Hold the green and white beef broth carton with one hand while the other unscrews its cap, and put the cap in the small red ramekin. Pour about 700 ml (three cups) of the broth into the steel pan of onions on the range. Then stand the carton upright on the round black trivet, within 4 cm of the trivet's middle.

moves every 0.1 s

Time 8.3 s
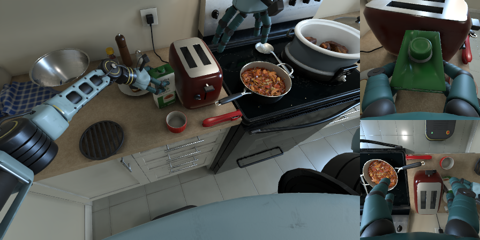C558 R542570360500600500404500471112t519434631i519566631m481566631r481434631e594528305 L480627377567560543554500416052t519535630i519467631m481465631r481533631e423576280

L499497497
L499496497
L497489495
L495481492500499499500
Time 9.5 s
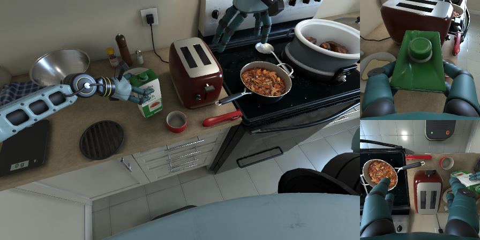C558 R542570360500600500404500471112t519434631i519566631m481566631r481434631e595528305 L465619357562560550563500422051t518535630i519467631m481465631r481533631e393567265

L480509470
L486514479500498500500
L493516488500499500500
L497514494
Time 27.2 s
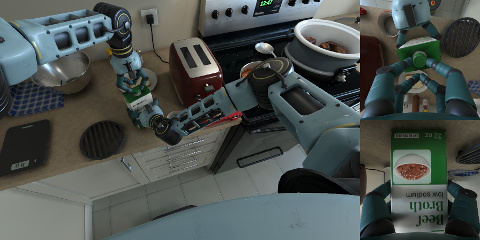C558 R461638351445542572421499439081t518450632i519547632m481547632r481450632e554572319 L459610356500600500410500456019t518517630i519482631m481495630r481504630e429539287

L498498497500489500500t501470483i498546464
L499496498i498546464
Li498546464
Li498546464
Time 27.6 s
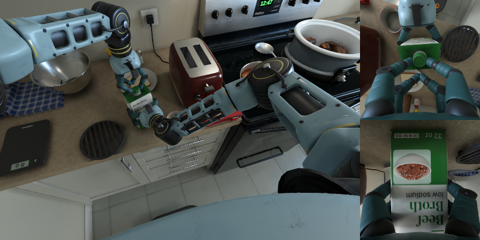C558 R461638351445542572421500439081t518450632i519547632m481547632r481450632e554572319 L459610356500600500415500447019t519517630i519482631m481495630r481504630e429538286

Lt499474487i498542471m500535470r500464470
Lt499480492i498535480m500529479r500471479
Lt499486495i498527486m500522486r500478486
Lt500487496i498526488m500520488r500479488
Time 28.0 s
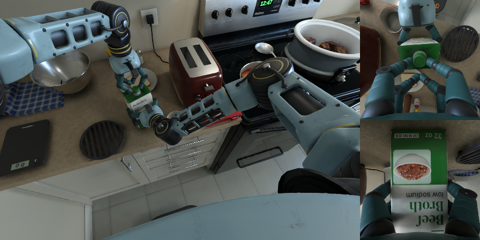C558 R461638351445542572421500439081t518450632i519547632m481547632r481450632e554572319 L458609356500600500415500447020t518518630i519482631m481495630r481505630e429538286

Lt500486495i498526488r500479487
Li498525488
Li498525488
L500501498i498525488
Li498525488
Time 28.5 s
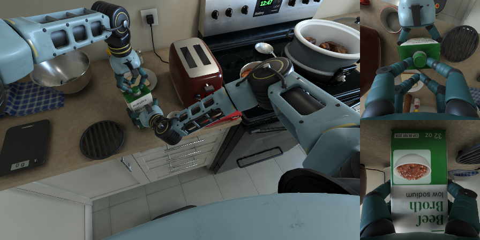C558 R461638351445542572421500439081t518450632i519547632m481547632r481450632e554572319 L459610356500600500415500447020t518518630i519482631m481495630r481505630e429538286

Li498525488
L499499499i498525488
Li498525488
Li498525488
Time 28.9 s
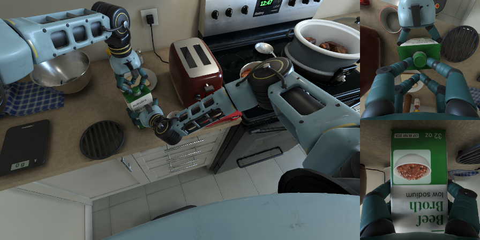C558 R461638351445542572421500439081t518450632i519547632m481547632r481450632e554572319 L459610355500600500415500447020t518518630i519482631m481495630r481505630e429538286

L500497499i498525488
L500491499i498525488
L498485497i498525488
Rr500556486 L494481494500501500500i498525488
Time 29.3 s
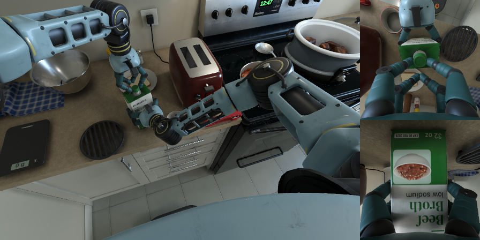C558 R461638351445542572421499439081t518450632i519547632m481547632r481450632e554572319 L458607355500600500415500447020t518518630i519482631m481495630r481505630e429537286

L487480487501502500500i498525488
L479482479503504500500i498525488
R500496499 L473485472504505499500t500483493i498528486m500523485r500477485
R500486498 L471488470504506499500t500480491i498532482m500528481r500472481
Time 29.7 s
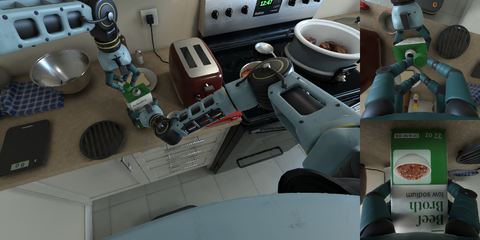C558 R461638351445542572421499439081t519450632i519547632m481547632r481450632e554572319 L453601350500600503413502450020t518518630i519482631m481495630r481505630e419530281

R504471500 L472491470503506499500t500477489i498536478m500531476r500469476
R512454504501501500500e520472507 L475493472503506500500t500474487i498540474m500535472r500465472
R521444507501503501500e527464507 L480495473503506500500t500471485i499543469m500538467r500462467
R529438509501504501500e532462504 L485497475503505500500t500469483i499546464m500540463r500460462
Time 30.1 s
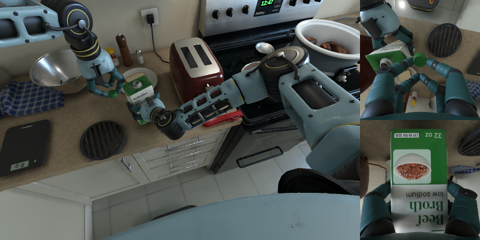C558 R465627352446543572420500440081t519450632i519547632m481547632r481450632e560565320 L444599341501600507410504457019t518517630i519482631m481495630r481504630e407524272

R532437511500504501500t500540493i500441478m500441478r500560482e534460501 L490500479503505499500i499546464
R534438513500505500500 L495504484503505499500i499546464e488498489
R535441514501505500500 L498506487503506499500t501471485i499544468m500538466r500462466
R537443515501506500500 L501505488503506500500t501476489i498538476m500533475r500467475
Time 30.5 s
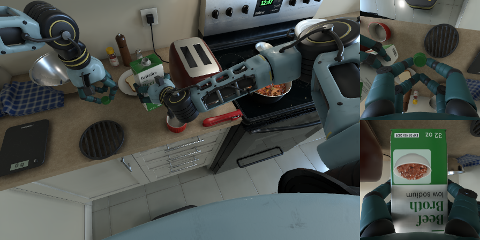C558 R474610356449543574418499443080t519451631i519547632m481547631r481451632e572551320 L441599336503599511408507462019t518517630i519482631m481495630r481504630e401522267

R540446515501507500500 L503506488503505500500t500482493i498531484m500526483r500474483
R542448515501508500500 L505506489503505500500t500486496i498525488m500520488r500480488
R546451516501509501500 L507507492503505499500t500486495i498525488
R549455517501509501500 L510507495i498525488r500479487
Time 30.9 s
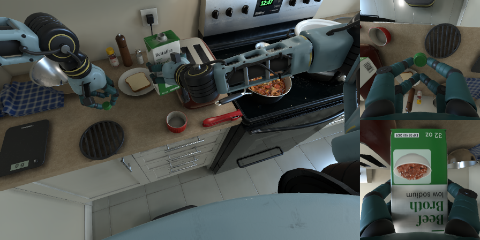C558 R489592362456543579413500451080t519451631i519547631m481547631r481451632e586544315 L443602333504599515405508469020t519519631i519482631m481495630r481505630e399522265

R553462518501510500500e538489474 L513508498502504499500i498525488
R556469518501511500500t500540493i500440478r500560481e538493472 L515508500502504500500i498525488
R559477518501512500500e536499471 L516509500503504500500i498525488
R561484517501513500500e533506471 L516509500503503500500i498525488
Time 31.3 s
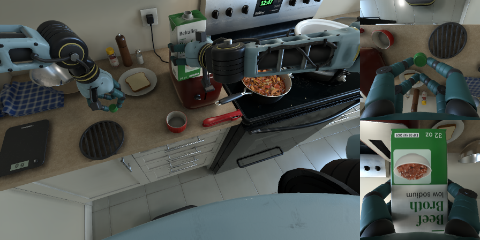C558 R507582368465543583408500461080t519451631i519547632m481547631r481451632e599541305 L447605333505598517404509473020t519519631i519482631m481495630r481505630e400523267

R563492517500513500500e530508470 L516509500503503499500i499525488
R563498515500513500500 L516508500502503499500i499525488
R562504514501512500500 L516509501502503499500i499525488
R562508513501512498500 L517509502502503500500i499525488
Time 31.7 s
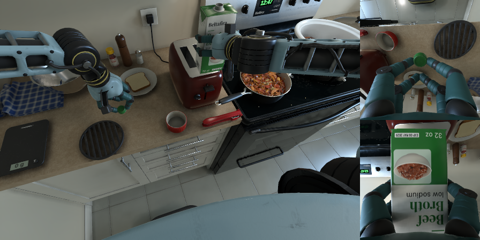C558 R528581375477543587403499475080t519451631i519547632m481547631r481451632e610545294 L453608334506598519403511477020t519519631i519482631m481495630r481505630e403524270

R561512512501512496500 L517509503503503500500i499525488
R561514511501511494500 L517509503503503499500
R560515510501511492500 L518509502503503499500
R560516510502510490500 L519510503502503499500
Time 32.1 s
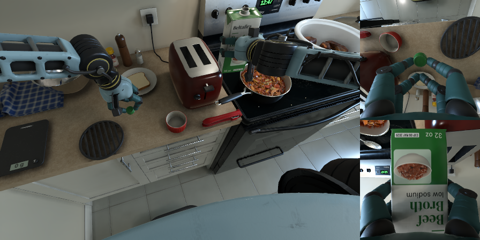C558 R549586379490543590401505487080t519451631i519547632m481547631r481451632e615550285 L459611336507597521403511480020t519519631i519482631m481495630r481505630e406526273

R560517509501510488500 L522511503502503500500
R560518509501510487500 L524512505503504499500
R559518508500509487500i500440477m500440477 L527514506503504499500
R559518508500509487500 L529516507504504499500t500483493i499527486m500523485r500477485
